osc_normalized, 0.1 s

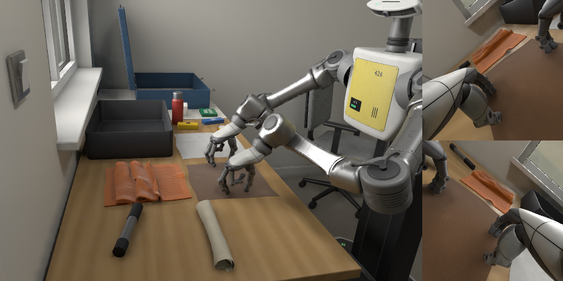R 609 -107 19, -1 0 -100, 100 2 -1, 45, tips 14 21 134, 26 81 135, 7 82 136, -11 43 71. L 615 93 18, -1 0 -100, -100 7 1, 45, tips 14 -20 134, 25 -82 135, 7 -82 136, -11 -44 71. Base. Camera 953 1004 551, -24 -90 -36, -97 24 5

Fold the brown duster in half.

[0.000, 0.000, -0.014, 0.000, 0.000, 0.000, 0.14, 0.000, 0.000, 0.000, 0.000, 0.000, 0.000, 0.000, 0.000, 0.000, 0.000, 0.000, 0.000, -0.003, 0.001, -0.008, 0.000, 0.000, 0.000, 0.14, 0.000, 0.000, 0.000, 0.000, 0.000, 0.000, 0.000, 0.000, 0.000, 0.000, 0.000, 0.000, 0.000, 0.000, 0.000]
